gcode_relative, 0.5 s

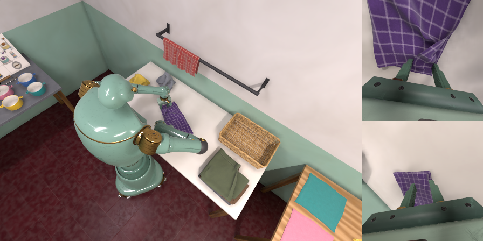R 298 -179 85, 38 -17 -91, -82 39 -41, 35. L 483 71 21, 0 1 -100, -90 43 1, 51. Base. Camera -155 -552 1288, 43 29 -86, 64 -77 6

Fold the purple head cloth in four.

T2 G91 G1 X-18.8 Y10.1 Z0.1 A0.0 B0.0 C0.0 S48.0
